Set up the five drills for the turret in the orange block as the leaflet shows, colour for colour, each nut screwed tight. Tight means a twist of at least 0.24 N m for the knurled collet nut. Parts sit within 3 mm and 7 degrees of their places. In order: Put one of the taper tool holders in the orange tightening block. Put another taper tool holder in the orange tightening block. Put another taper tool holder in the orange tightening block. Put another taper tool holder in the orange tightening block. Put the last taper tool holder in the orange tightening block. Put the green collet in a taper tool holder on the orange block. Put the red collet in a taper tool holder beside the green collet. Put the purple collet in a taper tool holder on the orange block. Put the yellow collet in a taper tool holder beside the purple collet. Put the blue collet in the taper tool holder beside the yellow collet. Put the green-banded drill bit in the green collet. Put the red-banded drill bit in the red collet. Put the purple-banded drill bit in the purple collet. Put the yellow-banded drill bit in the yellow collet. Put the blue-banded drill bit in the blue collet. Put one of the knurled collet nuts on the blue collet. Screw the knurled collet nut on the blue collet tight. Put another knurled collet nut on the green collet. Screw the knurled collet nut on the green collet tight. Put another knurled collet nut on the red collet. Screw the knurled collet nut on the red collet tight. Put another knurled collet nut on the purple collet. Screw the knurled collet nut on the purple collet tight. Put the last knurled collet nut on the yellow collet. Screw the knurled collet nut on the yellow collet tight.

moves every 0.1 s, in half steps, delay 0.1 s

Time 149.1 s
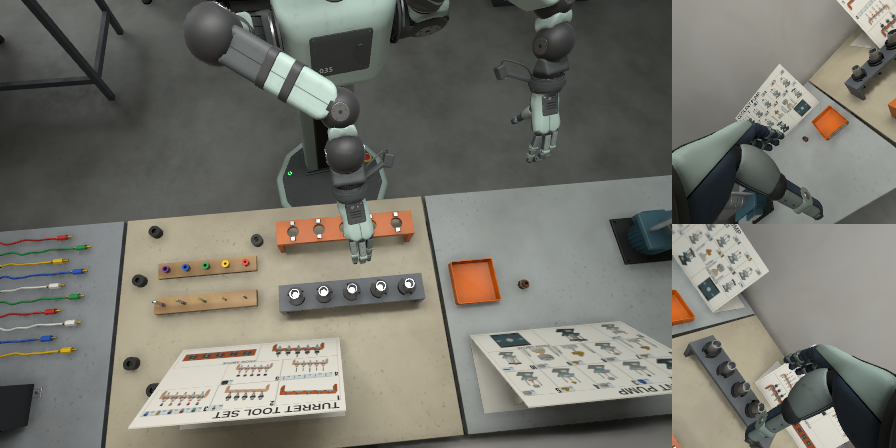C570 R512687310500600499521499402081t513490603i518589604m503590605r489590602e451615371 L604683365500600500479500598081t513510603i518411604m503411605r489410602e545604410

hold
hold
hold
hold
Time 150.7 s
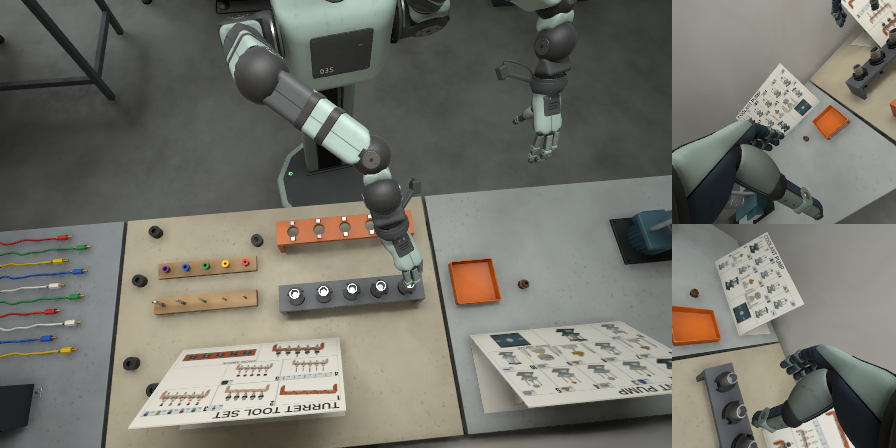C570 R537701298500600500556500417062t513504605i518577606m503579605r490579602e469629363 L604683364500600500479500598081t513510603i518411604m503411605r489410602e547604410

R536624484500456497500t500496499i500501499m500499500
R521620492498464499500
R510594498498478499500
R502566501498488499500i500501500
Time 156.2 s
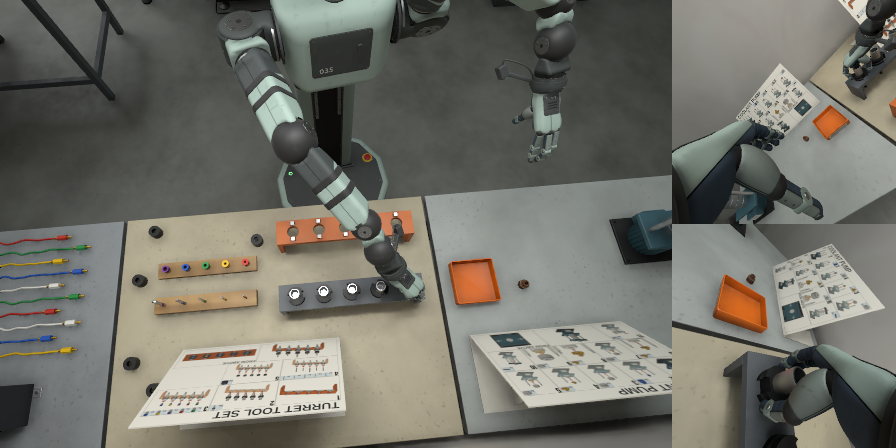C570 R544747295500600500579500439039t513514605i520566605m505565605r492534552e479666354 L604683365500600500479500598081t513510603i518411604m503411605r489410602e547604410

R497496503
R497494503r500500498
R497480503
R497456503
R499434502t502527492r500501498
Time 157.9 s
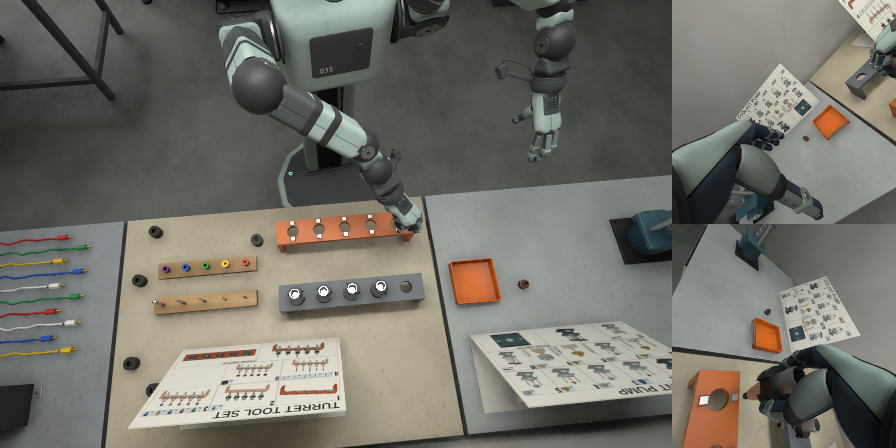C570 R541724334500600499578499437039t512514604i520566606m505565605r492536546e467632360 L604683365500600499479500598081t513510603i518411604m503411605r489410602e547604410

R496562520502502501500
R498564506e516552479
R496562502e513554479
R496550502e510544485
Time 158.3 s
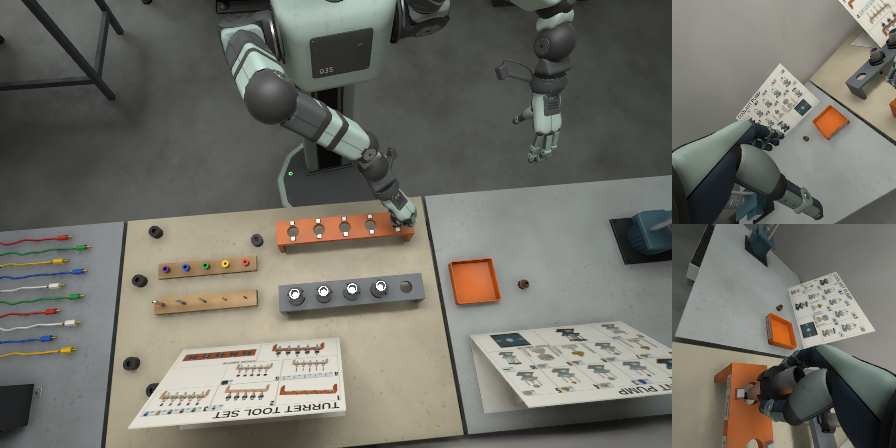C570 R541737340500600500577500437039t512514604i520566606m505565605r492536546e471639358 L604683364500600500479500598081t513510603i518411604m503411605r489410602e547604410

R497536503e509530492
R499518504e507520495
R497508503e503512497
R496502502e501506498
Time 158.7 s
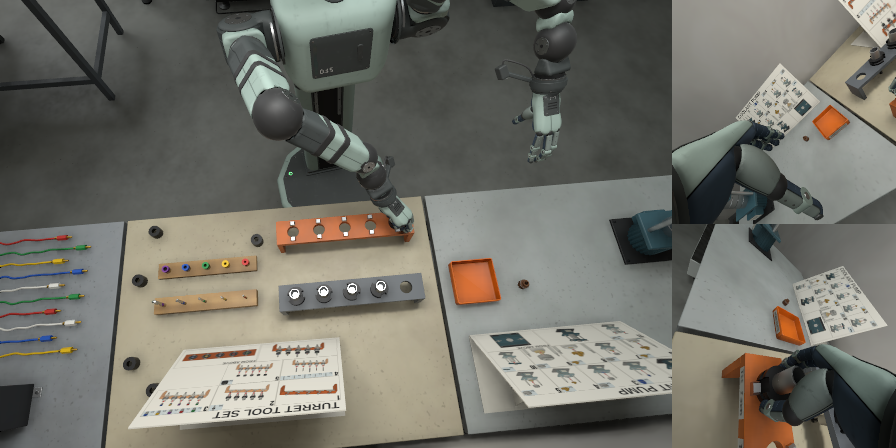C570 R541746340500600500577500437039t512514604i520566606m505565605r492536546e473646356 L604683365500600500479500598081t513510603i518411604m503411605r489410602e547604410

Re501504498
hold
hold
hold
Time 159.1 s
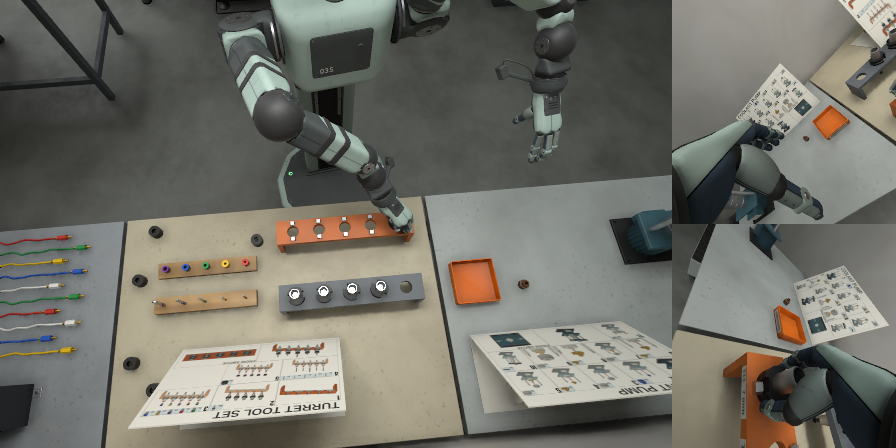C570 R541746340500600500577500437039t512514604i520566606m505565605r492536546e473646356 L604683365500600500479500598081t513510603i518411604m503411605r489410602e547604410

R499498502t500514498i499493499m500493499
Rt501500500i500499500m500499500
R497498503t500499500i500501500m500501500
Ri500501500
Ri500501500m500501500
Rt500499500i500501500m500501500
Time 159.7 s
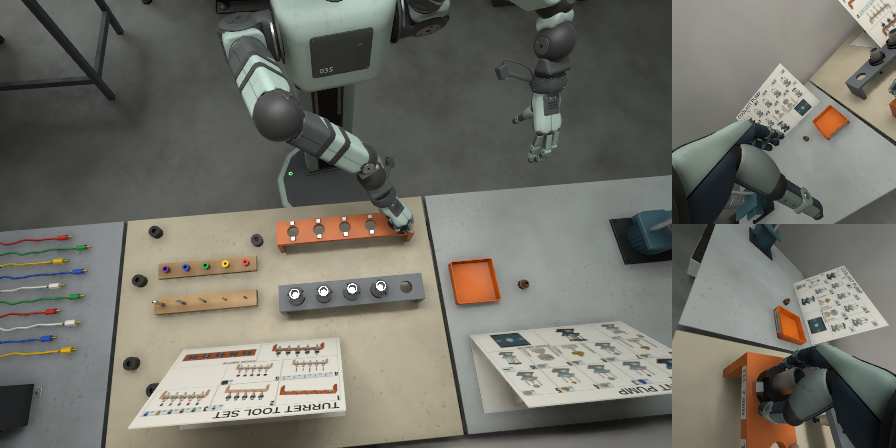C570 R541747340500600500577500437043t512512605i520568606m505567606r492536546e473646356 L604683365500600500479500598081t513510603i518411604m503411605r489410602e547604410

Rt500495500i500505500m500505500
Rt500491499i500508499m500509499r500499504
Rt500490500i500510500m500510500
Rt501492500i500508500r500499504
Ri500503500r500499505
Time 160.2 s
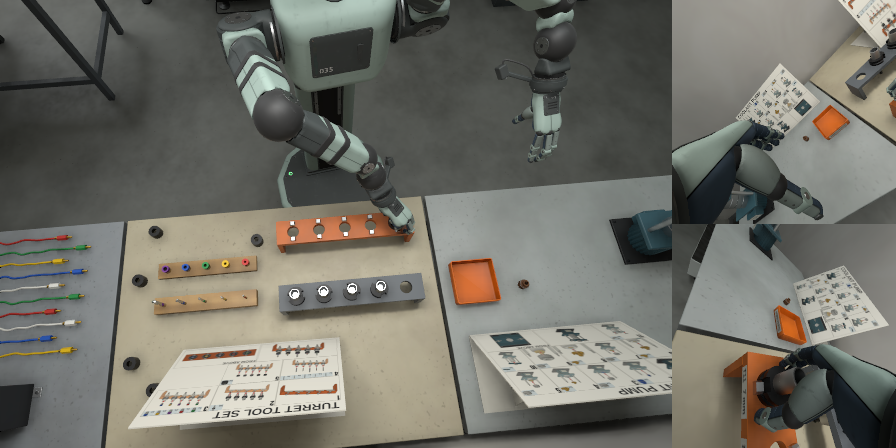C570 R541746340500600500577500437062t512503604i520578606m505577605r492535550e473646356 L604683365500600500479500598081t513510603i518411604m503411605r489410602e547604410

Ri500499500m501500500r500499505
R497486500
R497466500
R497446500
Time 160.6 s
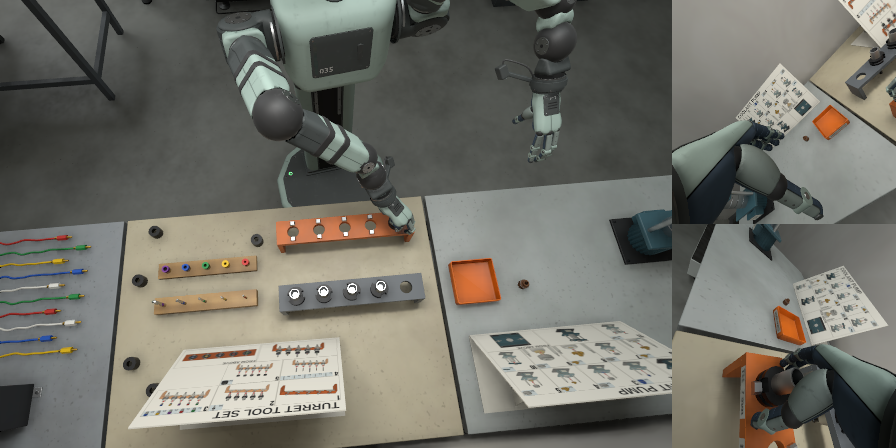C570 R541745339500600500577500437066t513500604i520579606m506578606r492534555e473646356 L604683365500600500479500598081t513510603i518411604m503411605r489410602e547604410

R499436502498498499500
R493438483498494499500
R484448457500486500500
R474460424500478500500
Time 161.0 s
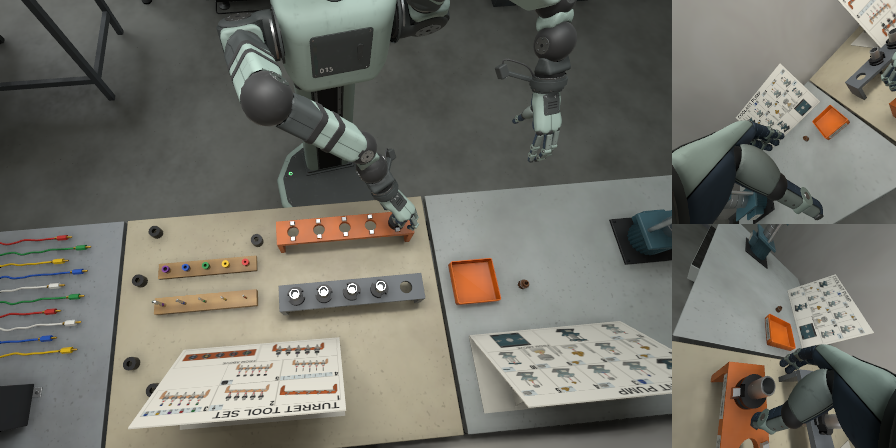C570 R540733337500600499579499439066t513500604i520579606m506578606r492534555e469637358 L604683365500600499479500598081t513510603i518411604m503411605r489410602e547604410

R467474399501468498500
R461484383501462498500
R458492381500460500500
R461498386500464500500
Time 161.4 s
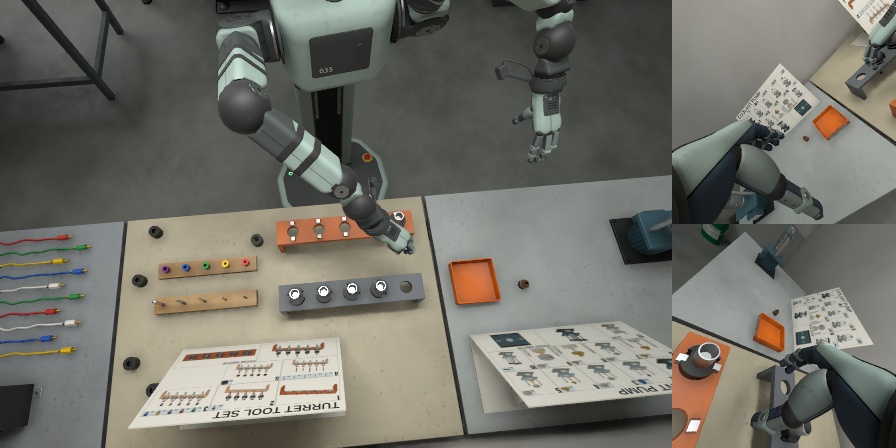C570 R533728316500600500591500459066t513500604i520579606m506578606r492534555e460639355 L603683364500600500479500598081t513510603i518411604m503411605r489410602e547604410

R465506395500470500500
R473516418500480500500
R481524449498490499500
R490522475498496499500
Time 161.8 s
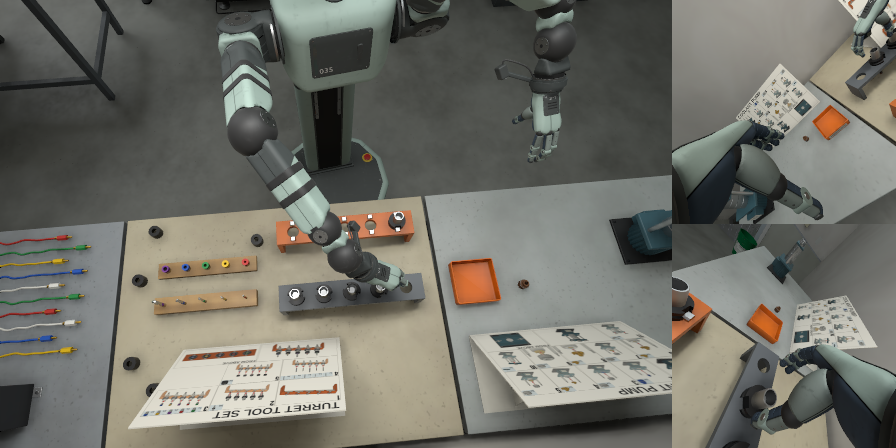C570 R527730295499600500597501477066t513500604i520579606m506578606r492534555e461651351 L604683364500600500479500598081t513510603i518411604m503411605r489410602e547604410

R495512493
hold
hold
hold
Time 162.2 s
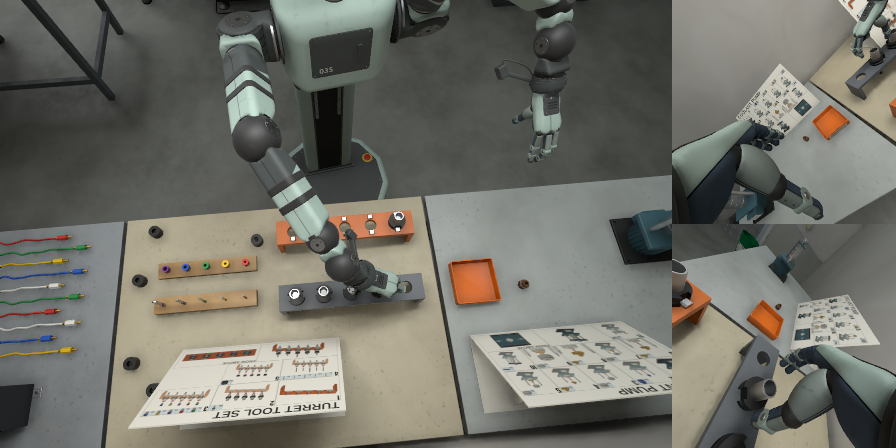C570 R526733293500600500598500478066t513500604i520579606m506578606r492534555e462656350 L603683365500600499479500598081t513510603i518411604m503411605r489410602e547604410

hold
R498520499t500502500i500499500m500499500
R498542499t500505500i500496500m500495500
R500556500t500509500i500492500m500492500
R500552500t499511500i500490500m500490500
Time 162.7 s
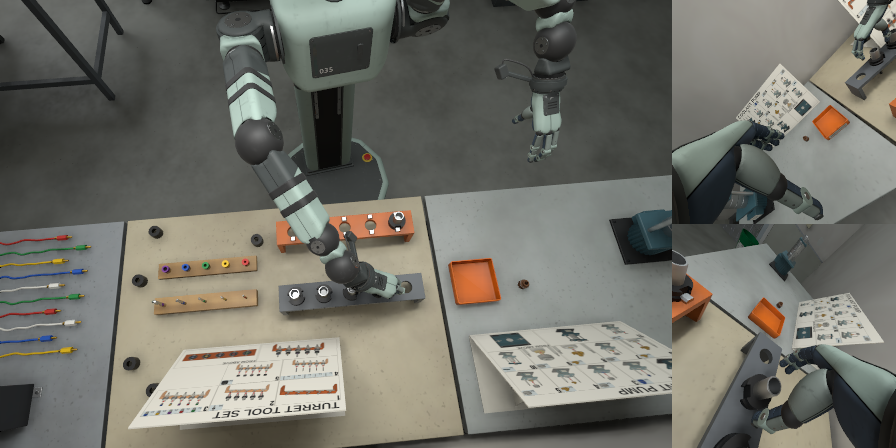C570 R526737293500600500597500478062t513502604i520577606m506576606r492534555e463660350 L603683365500600500479500598081t513510603i518411604m503411605r489410602e547604410

R500540503t499511500i500489500m500489500
R497524503t500511500i500489500m500489500
R497510503t500499500i500495500m500494500
Rt501504500i499498500m500498499
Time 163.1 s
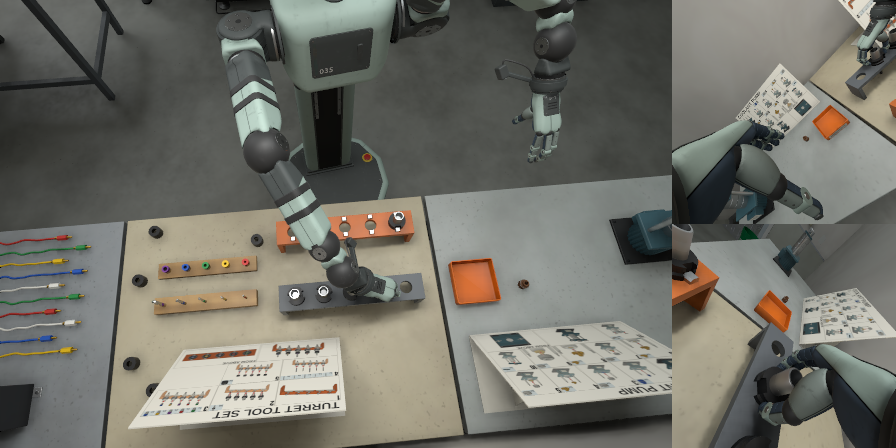C570 R527746293500600500598500478041t512512605i520566606m506565606r492534555e465667350 L604683365500600500479500598081t513510603i518411604m503411605r489410602e547604410

Rt501515498i499494499m499494498r500500498
Rt502525494i499489497m499490496
Rt502526493i499488497m500489496r500500497
Rt502527493i499485497m500486496
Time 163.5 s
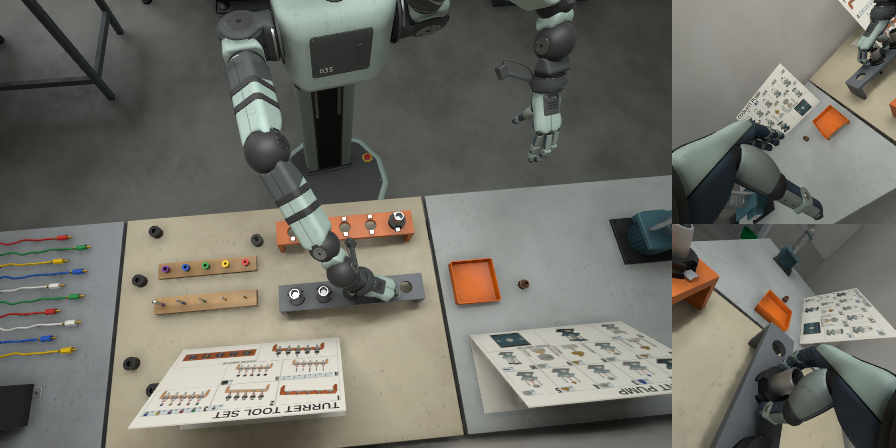C570 R526746293500600500598500478039t512513605i520565605m505564605r492534554e465667350 L604683365500600499479500598081t513510603i518411604m503411605r489410602e547604410

Rr500500498
Rr500500498
Rr500500498
R497496503
R497490503r500501498
R497470503
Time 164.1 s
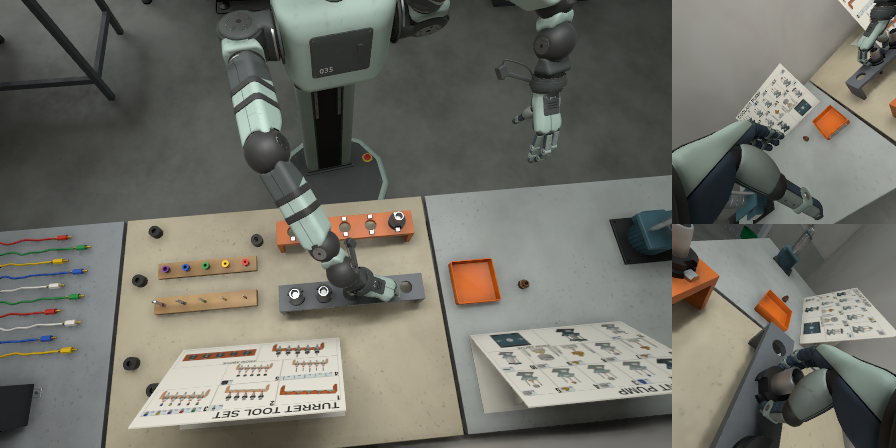C570 R526746293500600500597500478039t512513604i521565605m505564605r492534550e465667350 L604683365500600500479500598081t513510603i518411604m503411605r489410602e547604410

R499446502
R499426502r500501498
R499420507
R499420510500502500500
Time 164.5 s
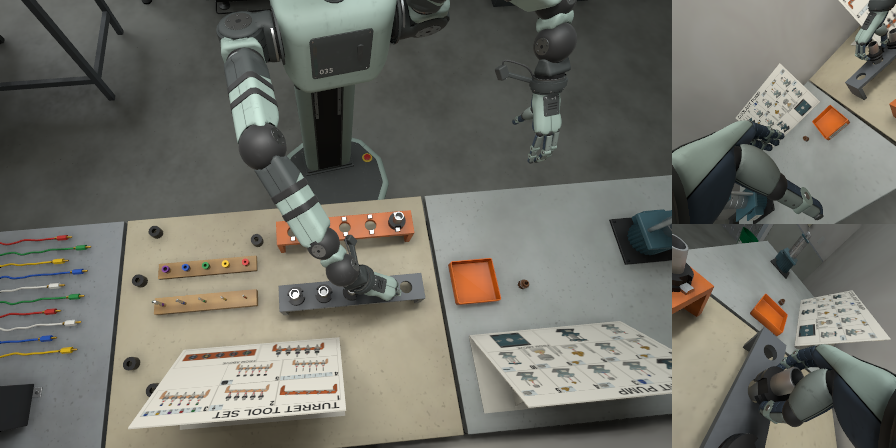C570 R526738292500600500597500478039t512513604i521565605m505563605r492535548e463660350 L604683364500600500479500598081t513510603i518411604m503411605r489410602e547604410

R498428520500506500500
R495446549500514500500e465434512
R492462581500522500500
R490474614500532500500
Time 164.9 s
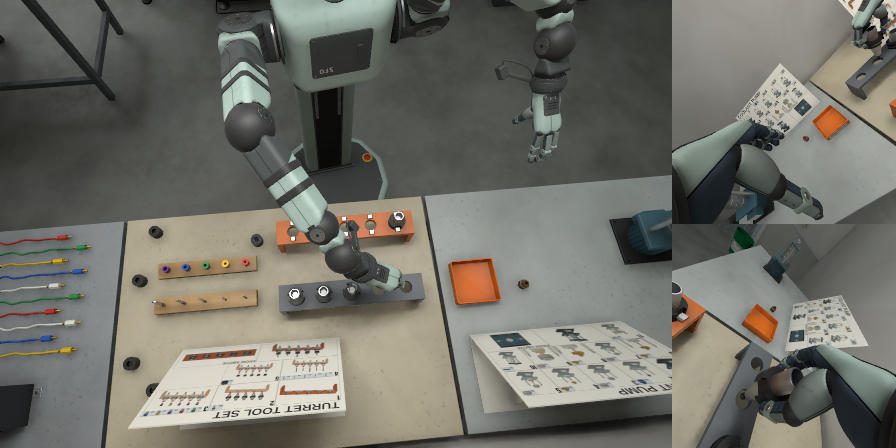C570 R526725297500600500596500473039t512513604i521565605m505563605r492535547e459647352 L604683364500600500479500598081t513510603i518411604m503411605r489410602e547604410

R487484630500540500500
R488498638502540501500
R488510628502536501500
R492526603500526500500e513486509
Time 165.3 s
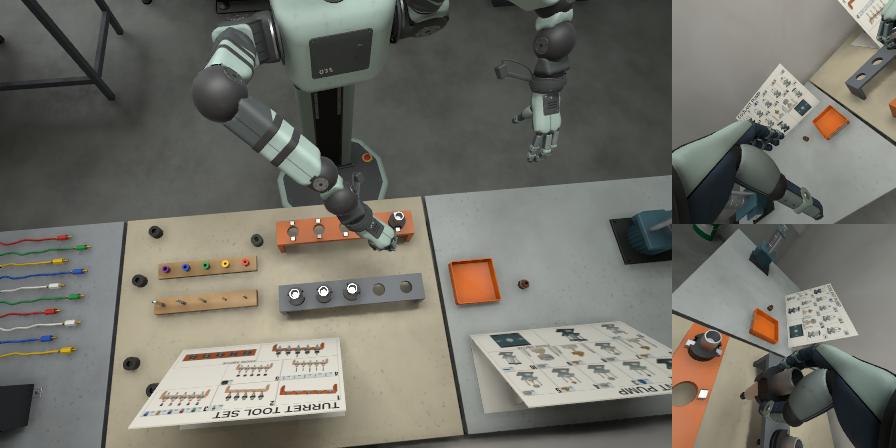C570 R524722322500600500586500449039t512513604i521565605m505563605r492535547e451631358 L603682365500600500479500598081t513510603i518411604m503411605r489410602e547604410

R495542570500514500500e518512495
R495554536e520532483
R495564514e520544477
R497564503e518550476
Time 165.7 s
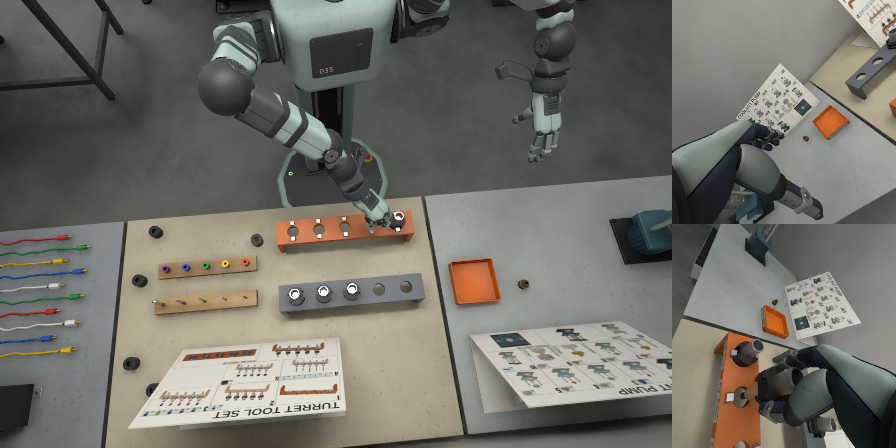C570 R523731337500600500579500439038t512513604i521564605m505563605r492535547e454632358 L604683365500600500479500598081t513510603i518411604m503411605r489410602e547604410

R500560503500500500500
R499544504
R499530504
R499516502
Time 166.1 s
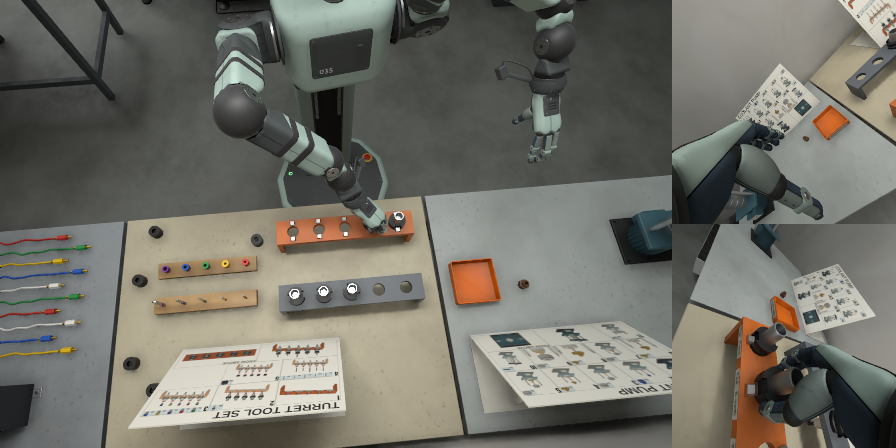C570 R523744338500600500579500439038t512513604i521564605m505563605r492535547e458641354 L604683364500600500479500598081t513510603i518411604m503411605r489410602e547604410

R499508502
Rt504527493i497486497m500487496r500501500
hold
hold
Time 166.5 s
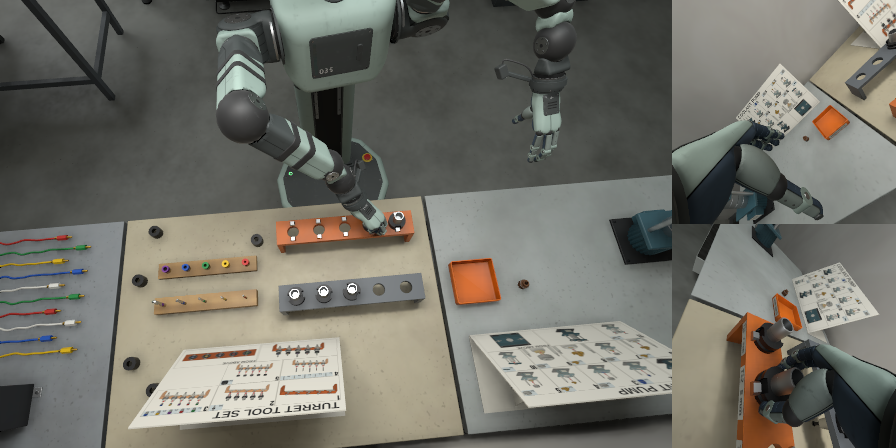C570 R523746338500600500579500439039t512513604i521564605m505563605r492536547e458643353 L603683365500600500479500598081t513510603i518411604m503411605r489410602e547604410

R497502503t502517497i499491499m500492498
Rt500503500i500498500m500499500
Rt499500500i501500500m500501500
Rt500499500i500501500
Rm500501500
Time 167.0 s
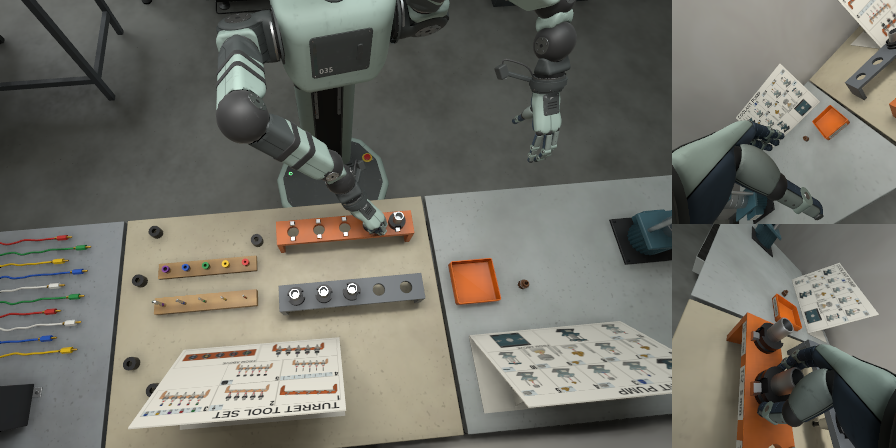C570 R523746338500600499579500439041t512511605i520566605m505564606r492536547e458643353 L603683365500600500479500598081t513510603i518411604m503411605r489410602e547604410

Rt500499500i500501500
Rt500496500i500504500m500504500
R499498502t500493500i500508500m500508500r500498503
Rt500492500i499510500m500511500r500499504
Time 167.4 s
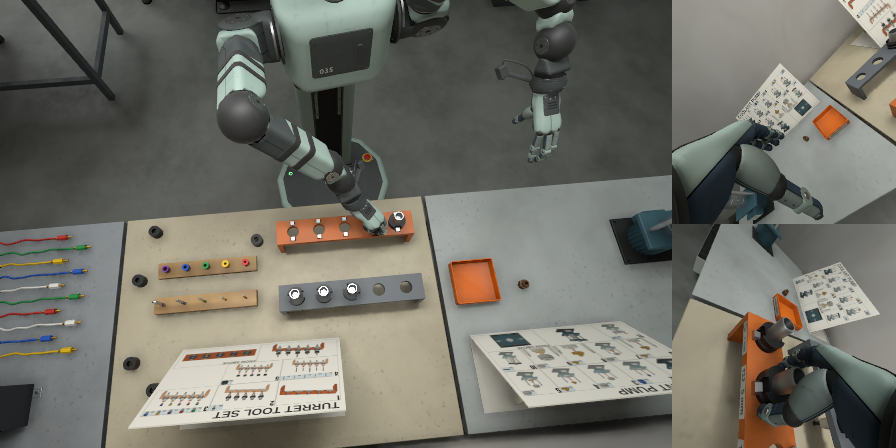C570 R523747338500600500579500439047t512508605i521569606m505568606r492536547e458643353 L604683365500600500479500598081t513510603i518411604m503411605r489410602e547604410

Rt500493500i499509500m500509500r500499504
Ri500504500r500499505
Rr500499504
R499490502r500499503
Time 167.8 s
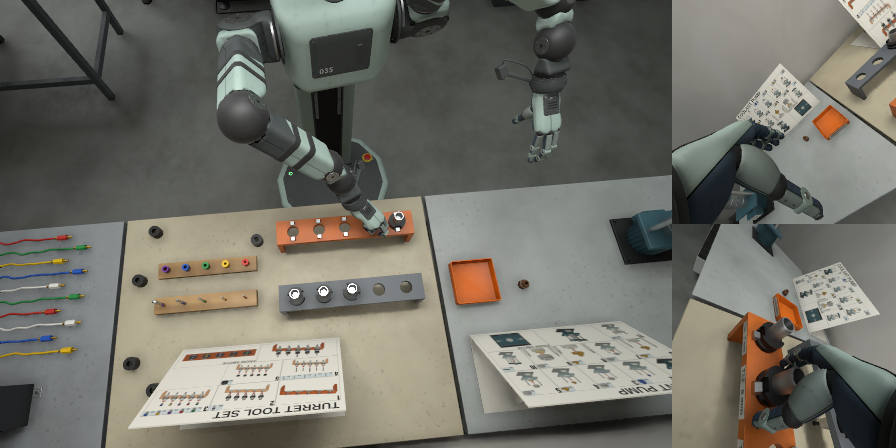C570 R523747338500600500579500439065t512501605i520579606m506578606r492534553e458643353 L604683365500600500479500598081t513510603i518411604m503411605r489410602e547604410

R499470502r500500502
R499450502
R497438500500502500500
R494438489500510500500
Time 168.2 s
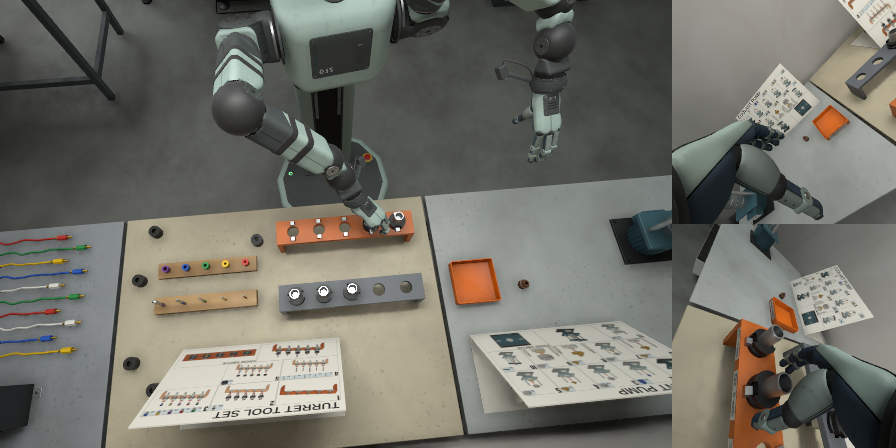C570 R523740338500600500579500439066t512500605i520578606m506578606r492534555e457639355 L604683365500600500479500598081t513510603i518411604m503411605r489410602e547604410

R486446464500522500500
R477458432500536500500
R470472404500550500500e497498500
R461482386500562500500e508512494
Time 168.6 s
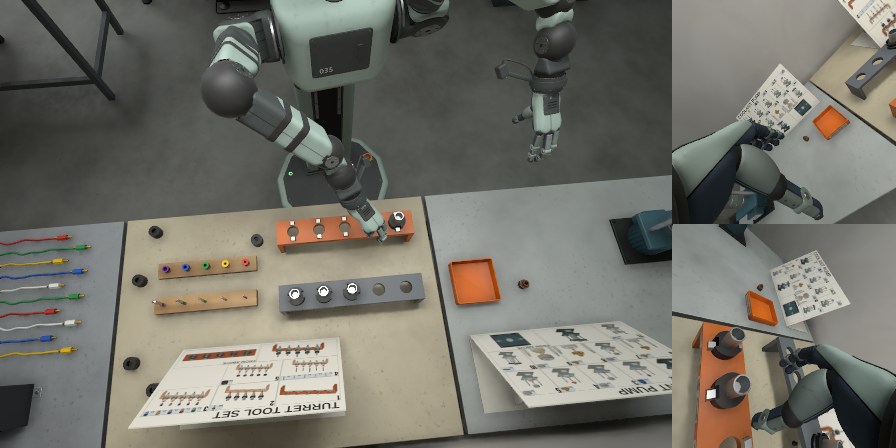C570 R520729328500600500566500425066t512500605i520578606m506578606r492534555e455632358 L603683365500600499479500598081t513510603i518411604m503411605r489410602e547604410

R458490381500568500500e522522490
R461496383499564502500e533530489
R466504393499556502500e536540486
R472514414499540502500
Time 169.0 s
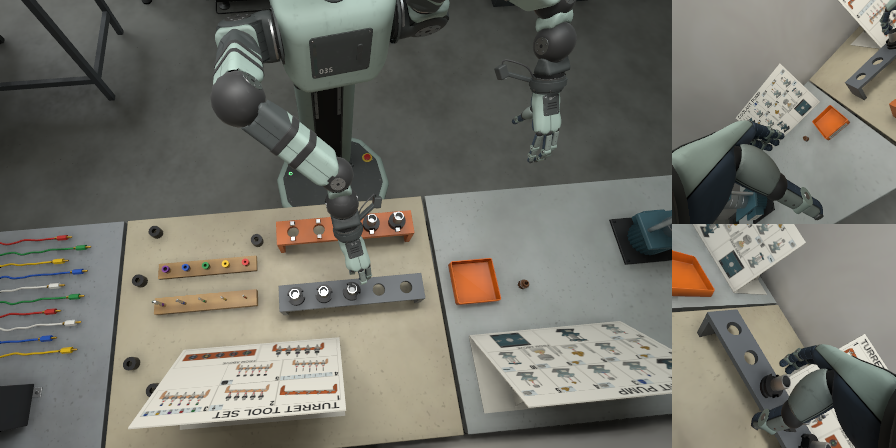C570 R512728303500600500525500403066t512500605i520578606m505578606r492534555e458635356 L603683365500600500479500598081t513510603i518411604m503411605r489410602e547604410

R479524442497522500500
R487524467497508500500
R492514488
hold
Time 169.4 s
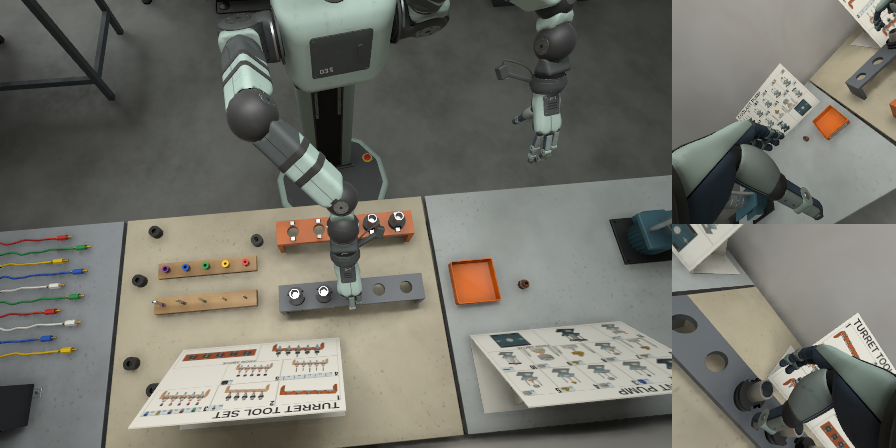C570 R508733291500600500511500401066t512500605i520578606m505578606r492534555e463643354 L604683364500600500479500598081t513510603i518411604m503411605r489410602e547604410

hold
hold
hold
hold
R500498503
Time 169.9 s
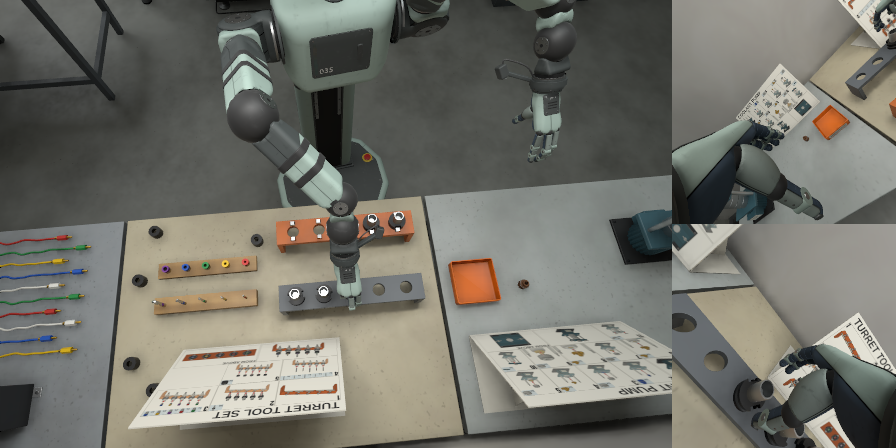C570 R508733291500600499511499401066t512500605i520578606m505578606r492534555e463644354 L604683365500600500479500598081t513510603i518411604m503411605r489410602e547604410

R500498503
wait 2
R499520504t500502500i500499500m500498500
R499544504t500506500i500495500m500494500
R497558503t500509500i500492500m500491500
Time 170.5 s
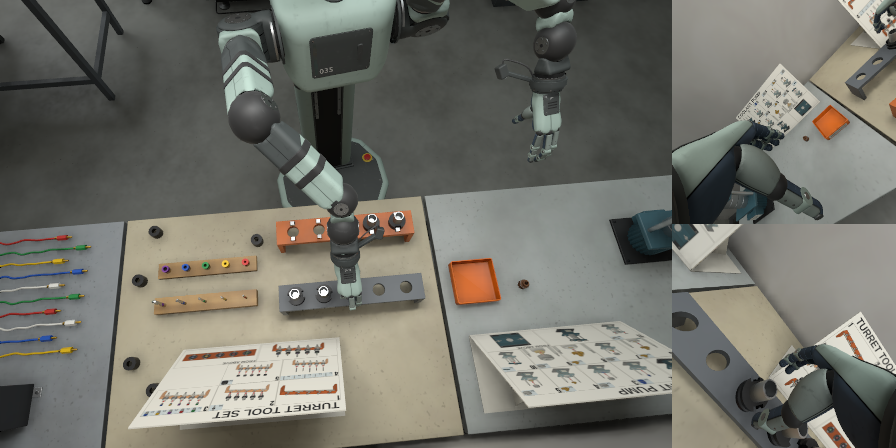C570 R508735292500600499511500401064t512501605i520578606m505577606r492534555e463644353 L603683365500600499479500598081t513510603i518411604m503411605r489410602e547604410

R497554503t500511500i500490500m500489500
R497540503t500511500i500489500m500489500
R499524502t500510500i500489500m500489500
Rt500499500i500499500m500499500
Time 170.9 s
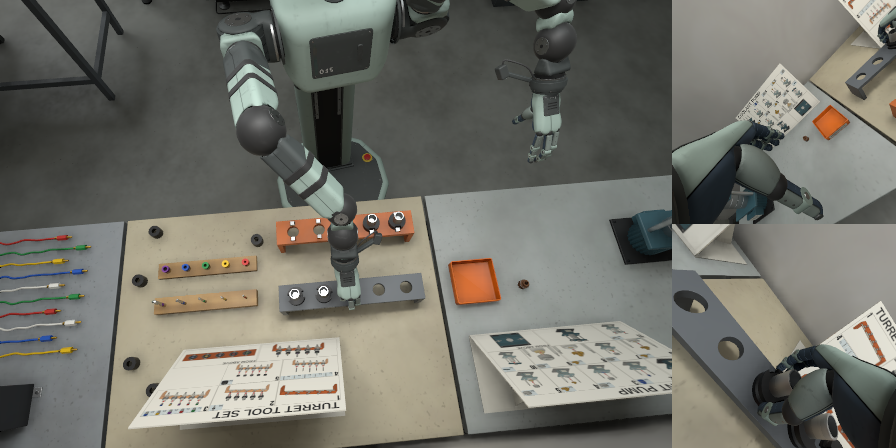C570 R508745292500600499511499401041t512511605i520566606m505565606r492534555e465651352 L604683364500600500479500598081t513510603i518411604m503411605r489410602e547604410

Rt501509499i499498499m500497498r500500499
Rt502520496i498493498m500492497r500500497
Rt503526494i498488498m499488496
R497500503
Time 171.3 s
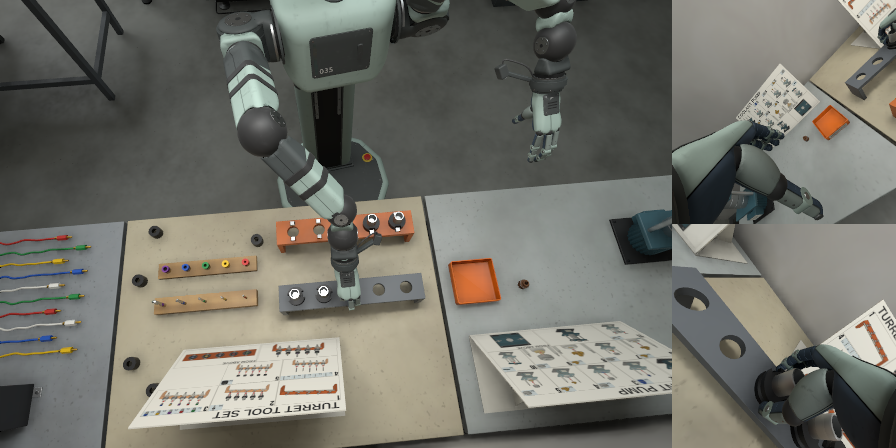C570 R508746292500600499511499401039t512513605i520565605m505564605r492534554e465653352 L603683365500600499479500598081t513510603i518411604m503411605r489410602e547604410

Rt503526493i499486497m500485496r500500498
Rr500500498
Rr500500498
hold
R499498502t502526493i498487498m499486496r500500498
R499492502
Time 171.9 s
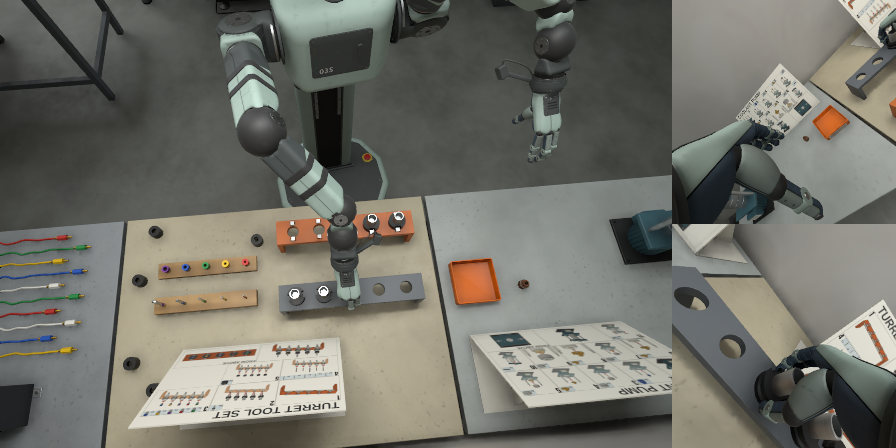C570 R508746292500600499511499401039t513513604i521565605m505564605r492534550e465653352 L604683365500600500479500598081t513510603i518411604m503411605r489410602e547604410

R499470502
R499446502r500501498
R499428502
R499420504500502500500
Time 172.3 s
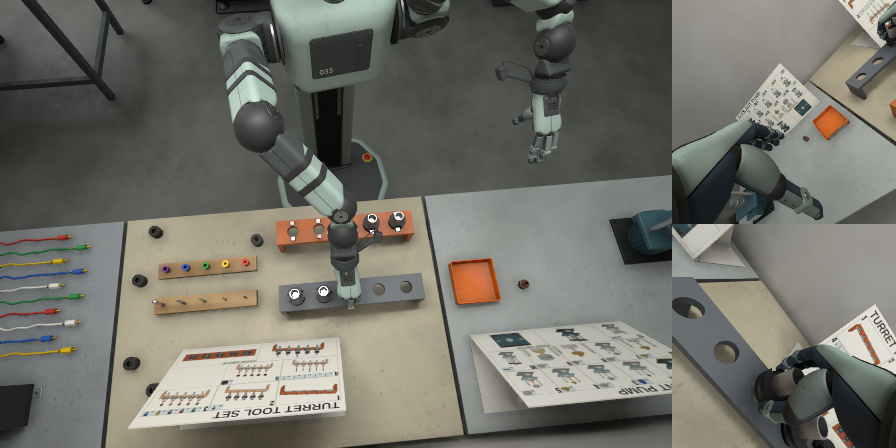C570 R508740292500600500511500401039t513513604i520565605m504564605r492535548e464649352 L604683364500600500479500598081t513510603i518411604m503411605r489410602e547604410

R499420510501506498500
R499428523500514500500t501526493r500501499
R495446557500532500500
R493462593500552500500
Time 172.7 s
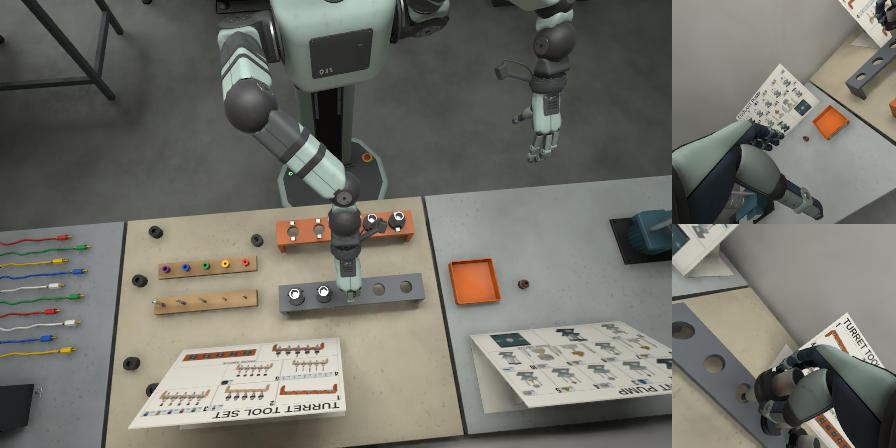C570 R508726295500600500503500400039t513513604i520565605m504564605r492536547e463639356 L603683364500600500479500598081t513510603i518411604m503411605r489410602e547604410

R491478617500568500500e544482523
R490488627502576501500e564486530
R489500631502578501500e584482544
R487510624500572503500e587480555
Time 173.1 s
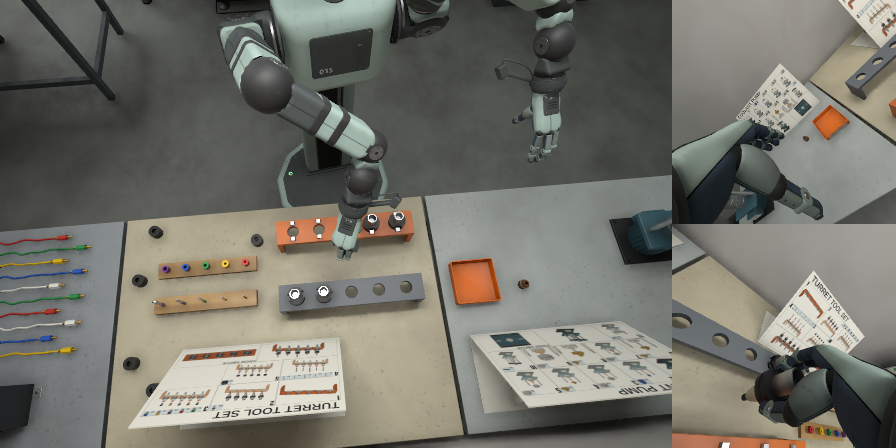C570 R507722318501600500457501410039t512513604i520565605m504564605r492536547e471633361 L603683365500600500479500598081t513510603i518411604m503411605r489410602e547604410

R488528601500550503500e566500537
R489544570500528503500e542522510
R491558535500512500500e529542491
R494566510e523550486
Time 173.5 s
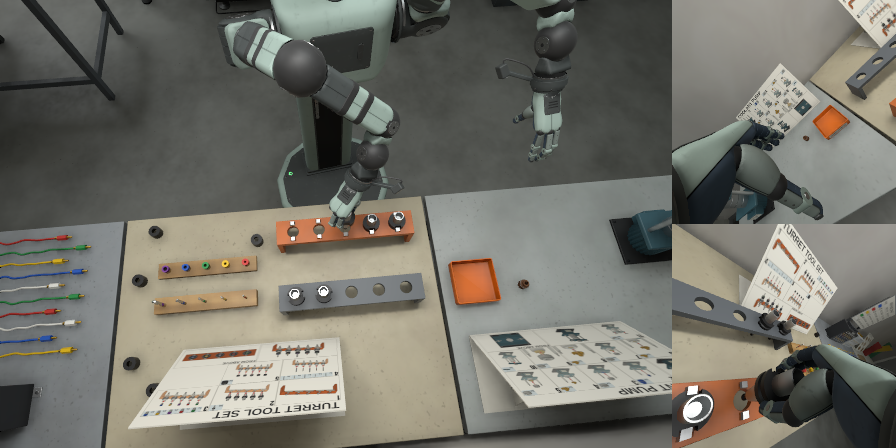C570 R505729337500600500432500427039t512513604i520565605m504564605r492536547e484632369 L604683365500600499479500598081t513510603i518411604m503411605r489410602e547604410

R497566503
R499560504e513552482
R499542504
R497528503500500500500
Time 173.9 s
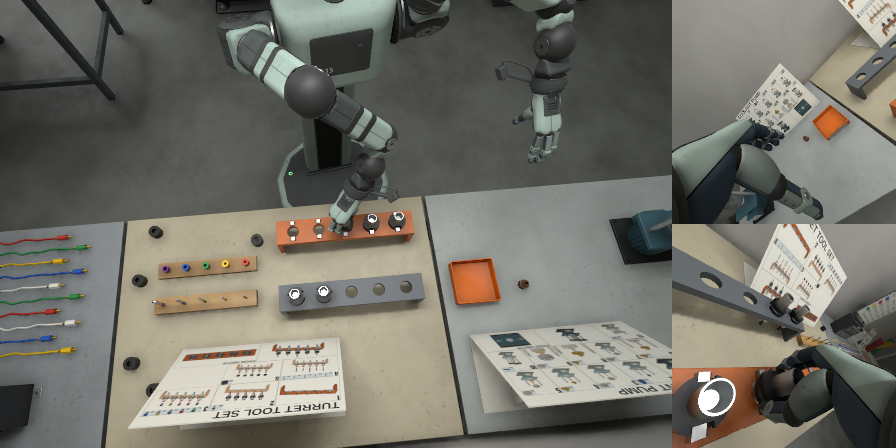C570 R505743337500600500431500428039t512513604i520565605m504564605r492536547e488642365 L604683364500600500479500598081t513510603i518411604m503411605r489410602e547604410

R496514502
R497506500
hold
hold
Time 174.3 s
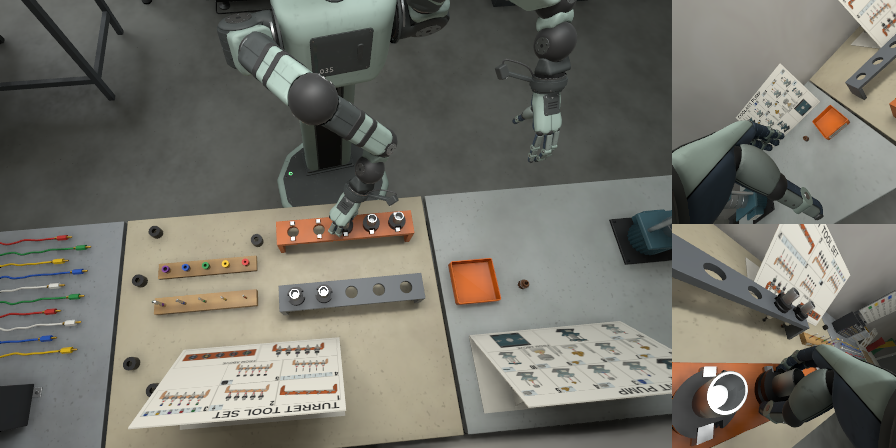C570 R505746337500600500431500428039t512513604i520565605m504564605r492536547e489646364 L604683365500600499479500598081t513510603i518411604m503411605r489410602e547604410

hold
R497502503t500520496i499490498m501490497
Rt500507499i500497499m500496499
Rt500499500i500501500m499500500
Rm499501500
Ri500501500m500501500
Rt500499500i500501500m500501500
Rt500498500i500503500m500503500
Rt500494500i500507500m501507500r500499502
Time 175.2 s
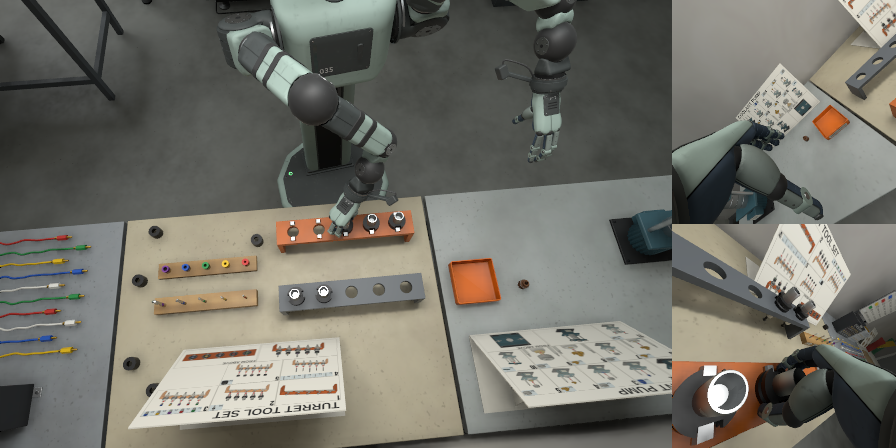C570 R505747337500600500431500428044t512510604i520567605m504566605r492536547e489646364 L604683365500600500479500598081t513510603i518411604m503411605r489410602e547604410

Rt500493500i500509500m501509500r500499504
Rt501491500i500510500m501510500r500499504
Rt501494500i500505500r500499505
Rm500503500r500499505
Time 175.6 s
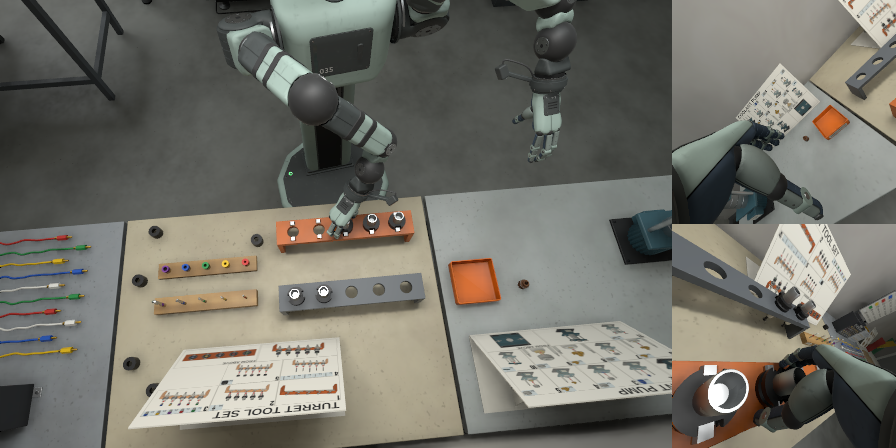C570 R505747337500600500431500428063t512502604i520578605m505576606r492535550e489646364 L604683365500600500479500598081t513510603i518411604m503411605r489410602e547604410

R499494502t500499500
R499474502
R497452500r500500501
R497438497500496500500
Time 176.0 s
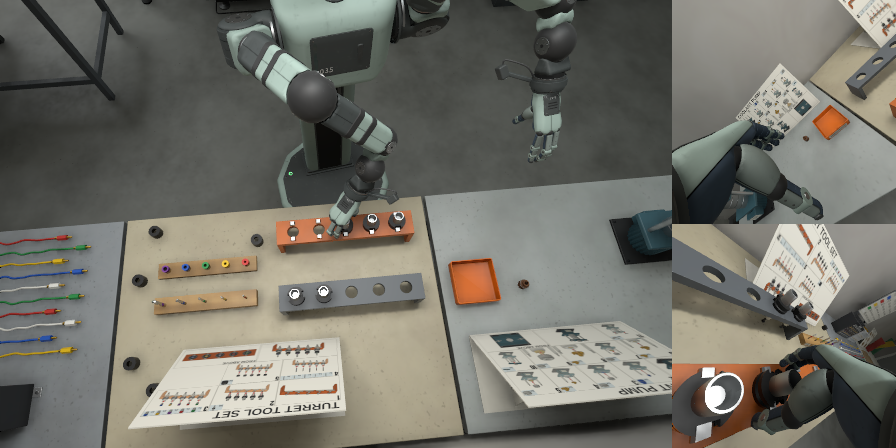C570 R505743337500600500431500428066t513500604i520578605m505578605r492534555e488645365 L604683365500600500479500598081t513510603i518411604m503411605r489410602e547604410

R494434492500488500500
R485442463500466500500
R476456431500442500500
R468470406501422498500
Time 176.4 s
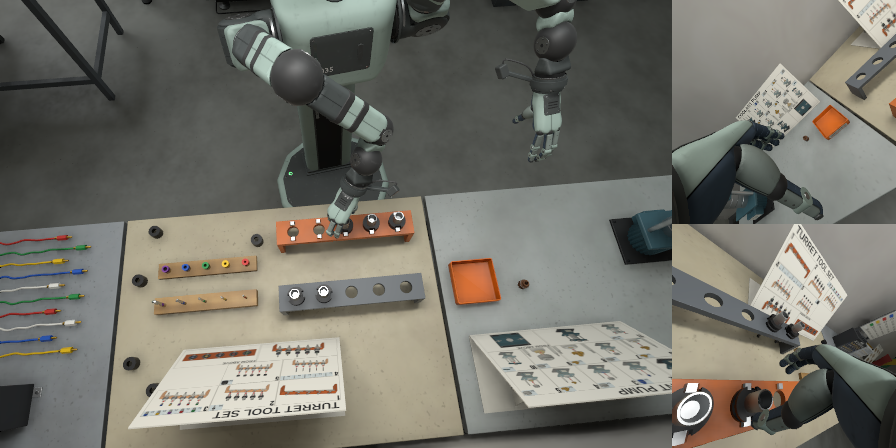C570 R504731332500600500444500417066t513500604i520578605m505578605r492534555e482634366 L604683365500600499479500598081t513510603i518411604m503411605r489410602e547604410

R465482397501408498500
R465490400498406499500
R467494402498406499500
R468500400500412497500
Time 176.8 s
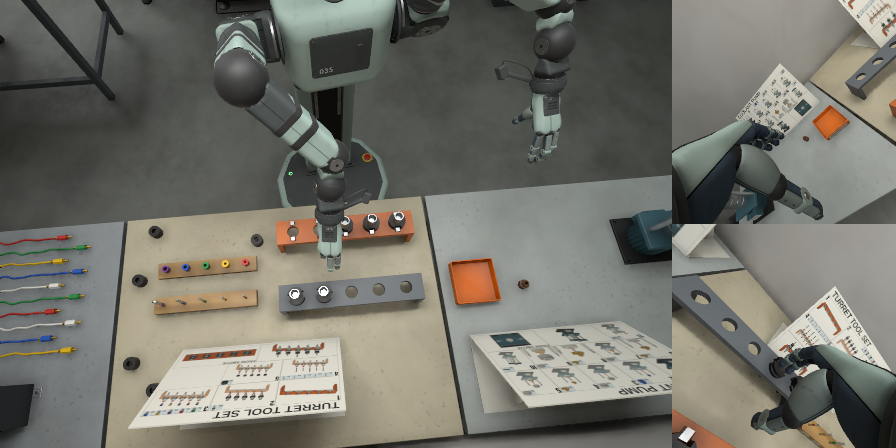C570 R497728311500600500504500400066t513500604i520578605m505578605r492534555e460628361 L603683364500600500479500598081t513510603i518411604m503411605r489410602e547604410

R467508399500420497500
R472520420498444499500
R481528449498470499500
R491522476498488499500
